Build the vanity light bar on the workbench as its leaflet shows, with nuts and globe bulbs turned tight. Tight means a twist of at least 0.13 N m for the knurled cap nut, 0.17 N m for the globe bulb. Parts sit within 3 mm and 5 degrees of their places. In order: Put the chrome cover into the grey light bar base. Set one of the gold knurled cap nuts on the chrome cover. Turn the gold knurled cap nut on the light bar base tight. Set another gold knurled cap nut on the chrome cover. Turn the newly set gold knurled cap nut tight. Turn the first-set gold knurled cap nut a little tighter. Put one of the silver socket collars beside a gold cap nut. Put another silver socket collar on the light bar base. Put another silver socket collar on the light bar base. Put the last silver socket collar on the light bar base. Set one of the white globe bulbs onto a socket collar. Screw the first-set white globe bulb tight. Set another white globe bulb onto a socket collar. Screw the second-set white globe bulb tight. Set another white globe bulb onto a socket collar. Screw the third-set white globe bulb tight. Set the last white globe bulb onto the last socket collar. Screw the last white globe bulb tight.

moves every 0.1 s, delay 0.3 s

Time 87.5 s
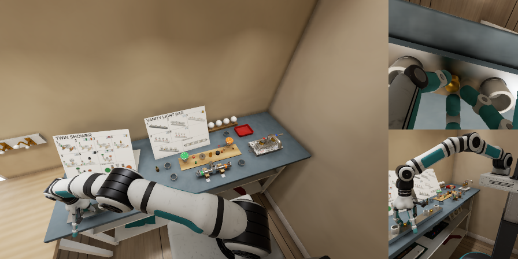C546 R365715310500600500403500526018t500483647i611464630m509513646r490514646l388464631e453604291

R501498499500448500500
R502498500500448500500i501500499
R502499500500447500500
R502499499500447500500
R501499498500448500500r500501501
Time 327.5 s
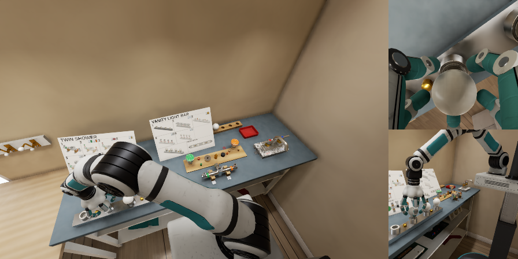C546 R388705311501600500540500408060t500462646i536488647m523531646r478531647l464488646e464577292

hold
hold
R501498500i499501500r500499500
R501498500500503501500t500503500i496502500m498497500r502496500l504501500
R501499500500509501500t500504500i495502500m497497500r503496500
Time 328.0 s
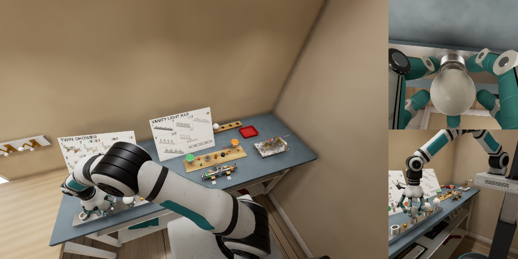C546 R388705311501600500587500450060t500462646i536488647m523531646r478531647l464488646e464577292

R502499499500517500500t500504500i495502500m497497500r503496500l505501500
R501499499500531500500t500504500i495502500m497497500r503496500l505501500
R501499499500544500500t500504500i496501500m498496500r499500500l504502500
R501499499500550500500t500499500i499500499m500499500r501498499l501500499
R501499500500551500500t500502499i494502497m498496498r504494497l505502498
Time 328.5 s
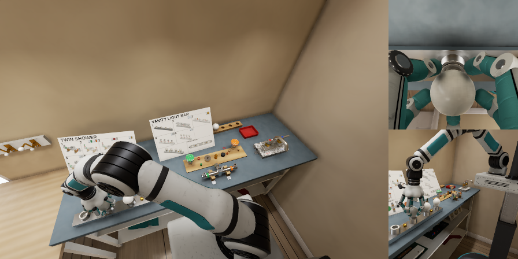C546 R388705311500600500579500438053t500466646i532490647m520528646r480528647l467489646e464577292

R502499499500551500500t500506497i489505495m494492496r508489495l511503495
R502498499501551500500t500510496i485506493m491489494r510487493l515504494
R501498499501551500500t500508497r509487494l514504494
R501498499500551500500r509488494
R501497500500550501500
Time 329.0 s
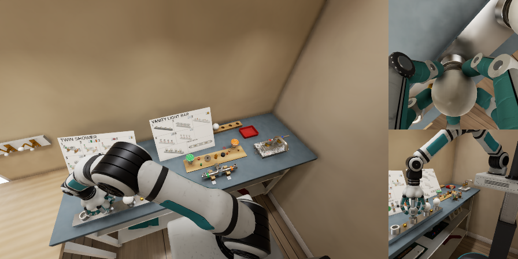C546 R388705311500600500500500400046t500469645i529489646m519525646r482525646l471491646e464577292

R501497500500550500500
R501497500500552500500
R501497500501553500500
R500497500501553500500
R500497500500553501500
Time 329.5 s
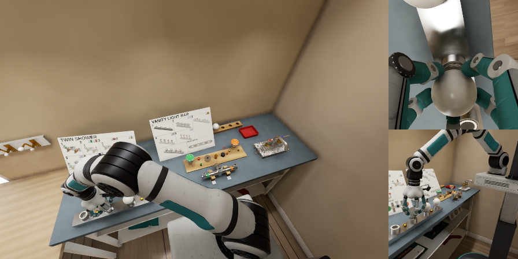C546 R388705311501600500419501442045t500470645i529489646m519524645r482525646l471491646e464577292

R500497500500553501500
R500497500500553500500
R500497500500554500500
R501497500501554501500
R501497501501553501500
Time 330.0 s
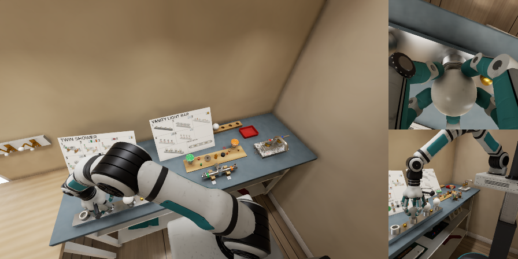C546 R388706311501600500407501537045t500470645i529489646m519524645r482524646l471490646e464577292

R500497501500553500500
R501497501500553500500
R501497501501554500500
R501497501501554500500
R501497501501553501500
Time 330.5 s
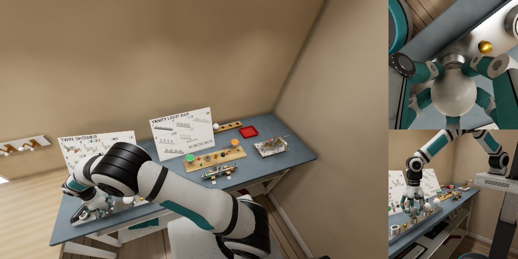C546 R388706311501600500482500598045t500469645i529489646m519524645r482524646l471490646e464577292

R501497501501552501500
R501497501500552500500
R501497501500551500500
R502497501501551500500
R502497501501543500500
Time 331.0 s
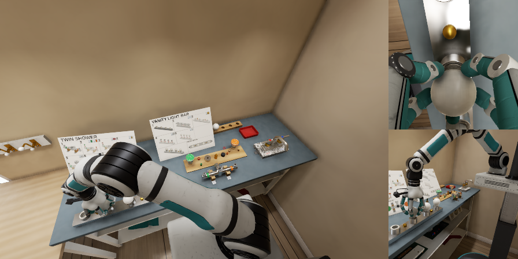C546 R388706311500600500573500568045t500469645i529489646m518524645r482524646l471490646e464577292

R502497501500523500500i486507494m493492496r510490495l513506495
R502497501500507500500
hold
R502497500
R502499499500500500500
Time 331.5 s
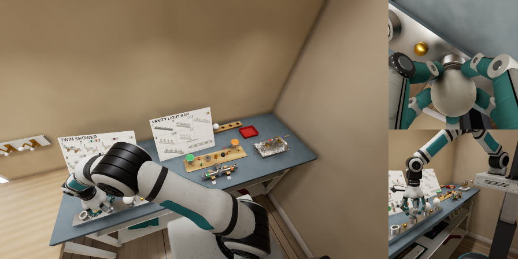C546 R388706311500600500600500497045t500470645i528489646m518524645r482524646l471490646e464577292

hold
R502498500
hold
R501499499500500500500
hold
Rm493490496r510488494l513504494
hold
Rt500506498i489505495m494492496r508490495l511503495
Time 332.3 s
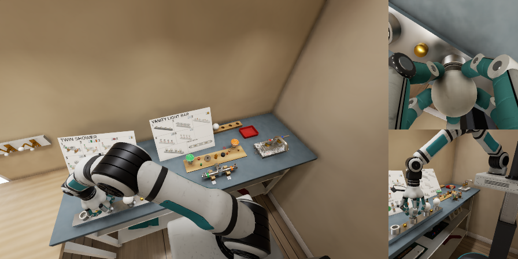C546 R387706311501600499600499495045t500470645i529490646m519524645r482525646l471491646e464578292

R502498500501499500500t500502499i495502498m497497498r503496498l504501498
R503497501501498501500t500499500i500500501m500501500r500501500l499500500
R502497501500497501500i501500500r500501500
R502497500500496500500m501501500r500501500
R502498500500491500500t500499500i501500499r500501500l500501500
R502498500500483500500t500498500i502499500m502502500r499502500l498500500
R502498500500469500500t500496500i504499500m502503500r499503500l497500500
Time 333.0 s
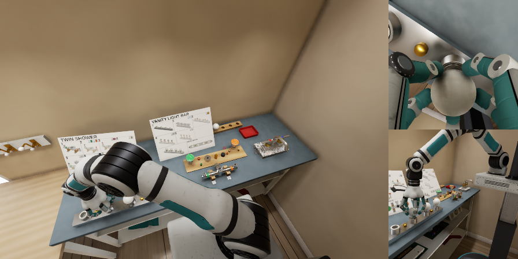C546 R388706311500600500600500498048t500468646i530489647m519525646r480526647l469490646e464577292

R501499499500455500500i503499500m502502500r499503499l497500499
R501499499500448500500t500499500l498500499
R502499499500447500500t500499500i502500500m501501500r499501500l498499500
R502499499500447500500i502500500m501502500
R501499499500447500500t500498501m501502501
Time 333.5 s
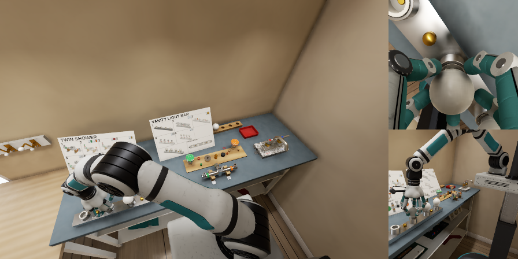C546 R388705311500600500590500543055t500465646i533488646m521528646r479529646l466490646e464577292

R501499499500447500500
R501498499500447500500i501500500
R502498500499447500500
R502499500499447500500
R501499500500447500500
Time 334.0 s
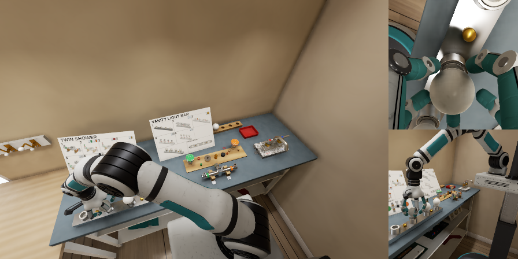C546 R388706311501600500512500599059t500463646i535488646m523530647r478530646l465489646e464577292

R501499499500447500500
R501499499500447500500
R501499499500447500500
R502498499500447500500
R502498499500448500500
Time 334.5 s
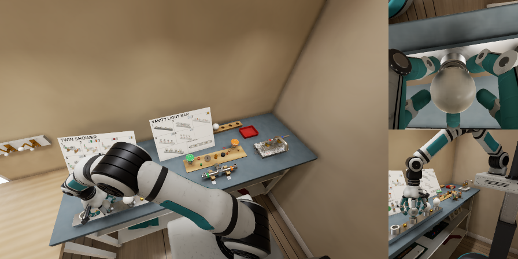C546 R388705311501600500423500563059t500462647i536488646m523530647r478530646l465489646e464577292

R501499499500448500500
R501499499500447500500
R501499500500447500500
R502499500500447500500
R502499499500447500500
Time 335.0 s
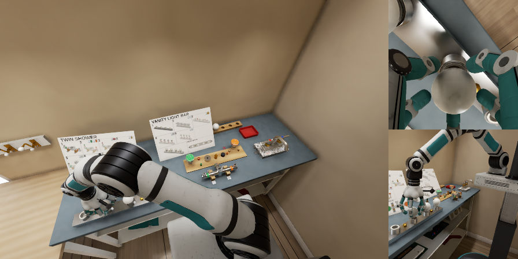C546 R388705311501600500405501470059t500462647i536488646m523530647r478530646l465489646e464577292

R501498499500447500500
R501498499500447500500
R502499499500447500500
R502499500500447500500
R501499500500447500500
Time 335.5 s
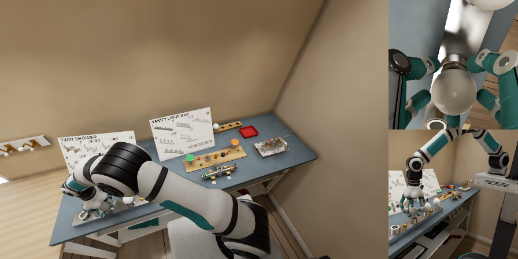C546 R388705311500600500475500403059t500462647i536488646m523530647r478530646l465489646e464577292

R501499499500447500500
R502499499500450500500
R502498499500467500500
hold
hold
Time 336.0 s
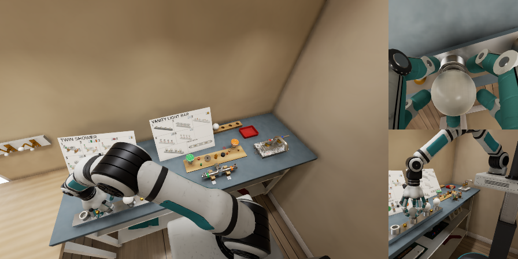C546 R388706311501600500568500427059t500462647i536488646m523530647r478530646l465489646e464577292

R501499500
Rt500502500i499500500m499499500r500499500l500500501
Rt500505500i496501500m496496500r502496500l504501500
R501499499500502500500t500505500r503496500
R501499499500508500500t500505500i496502500m497496500l505501500
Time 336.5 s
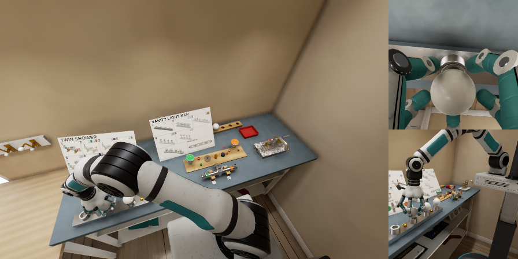C546 R388705311501600500586500449059t500463647i536488646m523530647r478530646l465489646e464577292

R502499499500516501500t500504500i496502500m497496500r503496500l505501500
R502499499500530501500i496502500r499500500
R501498500500543500500t500503499i497501499m497496498r502496499l504501499
R501499500500549500500t500507497i492502497m493492496r506491496l509503496
R501499499500551500500t500509496i489503495m491489494r509489494l512503494
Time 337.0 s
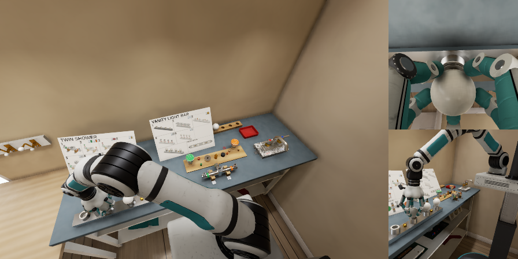C546 R388706311500600500576500434048t500469647i531490646m519526647r481527647l469490647e464577292

R501498499500551500500
R501498500501551500500t500509496m490489494r508489495l512503495
R501498500501551500500i489504495l512503495
R501498500500550501500t500510496i488504495m489488493r508488494l513503495
R501498500500550501500
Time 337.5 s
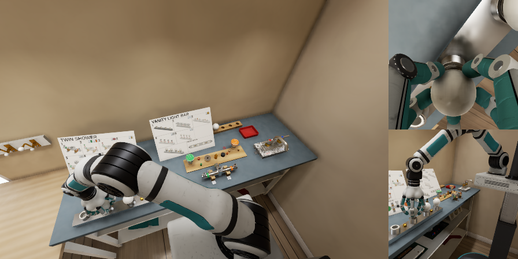C546 R388706311501600500493500400046t500470646i529490646m519525647r482526646l471491646e464577292

R501497500501551500500
R500497500501552500500
R500498500500552500500
R501497500500553501500
R501497500501553501500
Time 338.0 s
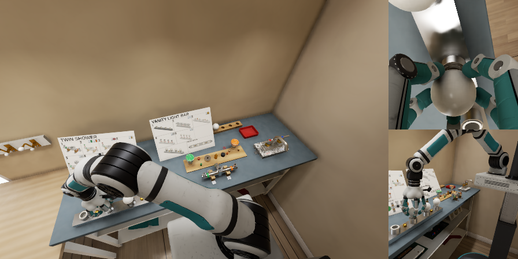C546 R388706311501600501414501449045t500470646i529490646m519524646r482525646l471491646e464577292

R501498501501553500500i488505495m489490494r508489495
R501497501500553500500
R501497501500554501500
R501498501501554501500
R501497501501553500500
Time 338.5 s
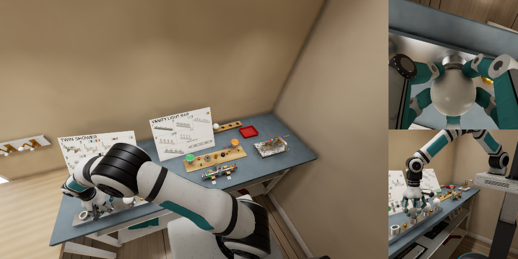C546 R388706311501600500410501545045t500470646i529490646m519524646r482525646l471491646e464578292

R501497501500553500500
R501498501500553501500
R501497501501553501500
R502497501501554500500
R502498500500554500500
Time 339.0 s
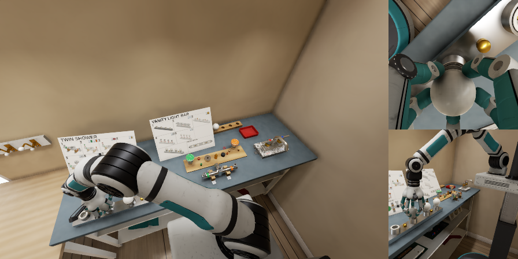C546 R388706311501600500490500599045t500470646i529490646m519524646r482525646l471490646e464578292

R502497500500553500500
R502497500501553500500
R502498500501553500500
R502497500500552500500
R502497500500543500500
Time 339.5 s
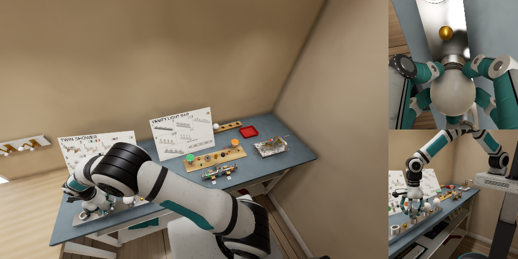C546 R388706311501600500579500562045t500470646i529491646m518525646r481525646l471490646e464578292

R502497500501523500500
hold
hold
R501497500500499500500t500509496i491503496m491491495r508491495l512503495
R501497500500498500500t500504498i496501498m496496498r504496498l505501498
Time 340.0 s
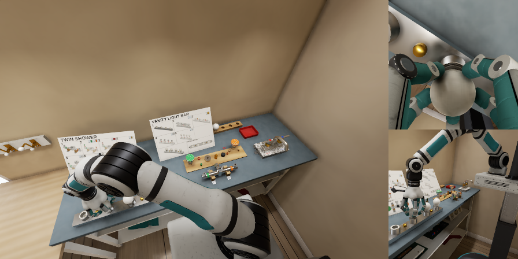C546 R388707311500600500600500496045t500470646i529491646m518525646r481525646l471490646e464577292

R502497500500497500500t500499500i500499500m501500500r500500501l499500500
R502497499500495500500i501500500m501500500r500501500
R501498499500490500500t500499500i501500500m501501500
R501498499500482500500i501500500r500501499l500500499
R502499499500468500500t500498500i502499500m501502500r499502500l498500500
